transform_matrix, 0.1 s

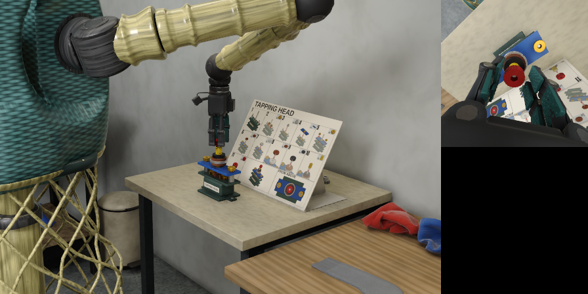R 543 -163 190, 0 0 -100, 87 49 0, 43. Base. Camera -811 -1478 708, 69 67 -28, 70 -72 1
matrix: -0.493 0.870 -0.002 0.543 0.870 0.493 -0.003 -0.163 -0.002 -0.003 -1.000 0.190; gripper: 0.043
base: 0.000 0.000 0.000

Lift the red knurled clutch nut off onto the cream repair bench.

matrix: -0.493 0.870 0.005 0.543 0.870 0.493 0.004 -0.163 0.001 0.006 -1.000 0.191; gripper: 0.003
